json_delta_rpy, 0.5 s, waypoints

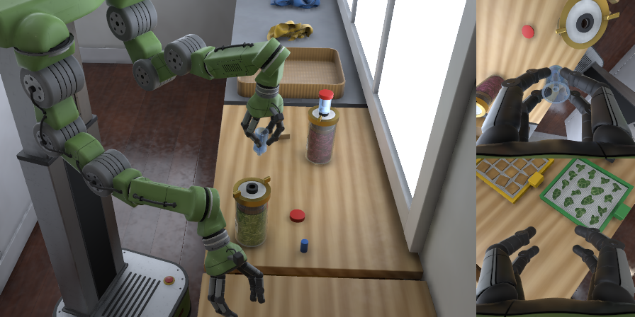R 641 -396 113, 52 -35 -78, -56 -83 0, 60, tips 18 -38 147, 18 38 147, -18 38 147, -18 -38 147. L 547 24 278, -8 2 -100, -75 -66 5, 13, tips 19 14 145, 18 -15 145, -18 -13 145, -18 14 145. Base. Camera 881 -1112 1111, -26 75 -61, 94 33 0

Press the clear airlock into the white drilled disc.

{"right": {"position": {"x": 0.0, "y": -0.5, "z": -0.2}, "thumb": {"thumb_x": 0.0, "thumb_y": -0.1, "thumb_z": 0.3}, "index": {"index_x": 0.0, "index_y": 0.3, "index_z": 0.0}, "middle": {"middle_x": 0.0, "middle_y": 0.3, "middle_z": 0.0}, "ring": {"ring_x": 0.0, "ring_y": -0.3, "ring_z": 0.4}}, "left": {"position": {"x": 7.4, "y": -97.4, "z": -6.5}, "rotation": {"roll": -1.0, "pitch": -3.7, "yaw": -19.3}, "grip": 0.00, "thumb": {"thumb_x": -2.0, "thumb_y": -25.0, "thumb_z": -14.0}, "index": {"index_x": 2.0, "index_y": 38.0, "index_z": -23.1}, "middle": {"middle_x": 2.0, "middle_y": 34.2, "middle_z": -21.0}, "ring": {"ring_x": 2.0, "ring_y": -37.0, "ring_z": -23.0}}, "base": {"forward": 0.0, "left": 0.1, "turn_left": 0.0}}
